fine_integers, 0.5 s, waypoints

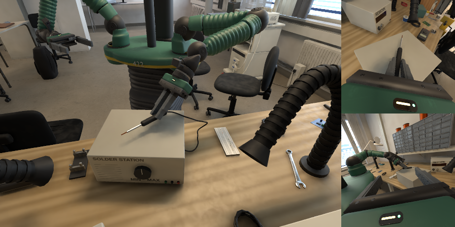R 342 -210 1057, 24 97 -7, 97 -24 2, 110. L 518 224 908, 65 -37 -66, -50 -87 -1, 17. Base. Camera 991 443 1288, -76 -27 -59, -32 95 -1
34215,-20984,105714,-14376,-11462,-13571,11000,51808,22374,90829,26006,-7009,11754,1690,0,0,0

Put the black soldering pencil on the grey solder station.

34176,-20940,105750,-14364,-11466,-13582,11000,51628,21756,88026,25607,-7726,11379,4191,3,3,-2
